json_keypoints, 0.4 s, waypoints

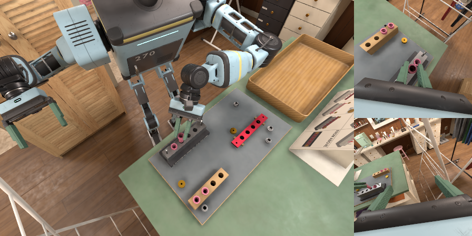R 363 -457 249, 87 12 -48, 9 -99 -8, 110. L 503 -82 125, 44 -49 -76, -74 -67 0, 23. Base. Camera 761 -201 702, -48 20 -85, 46 89 -5
{"right": {"points": [258.9, -470.6, 306.7, 357.2, -392.0, 253.9, 368.8, -521.1, 243.4]}, "left": {"points": [450.4, -24.0, 215.5, 487.0, -96.7, 124.8, 518.7, -68.2, 124.8]}, "base": [0.0, 0.0, 0.000]}

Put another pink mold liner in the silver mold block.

{"left": {"points": [452.6, -25.9, 211.9, 495.4, -89.1, 118.8, 510.3, -75.7, 118.7]}}
